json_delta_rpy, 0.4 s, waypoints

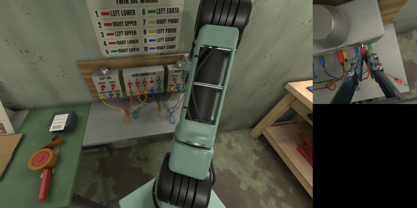R 495 -409 214, 28 -9 -96, -36 -93 -1, 12. Camera -14 97 748, 58 -34 -74, -50 -87 0

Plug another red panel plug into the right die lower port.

{"arm": {"position": {"x": 10.1, "y": -3.3, "z": 0.0}, "rotation": {"roll": -0.7, "pitch": -1.1, "yaw": -0.2}, "grip": 0.00}}
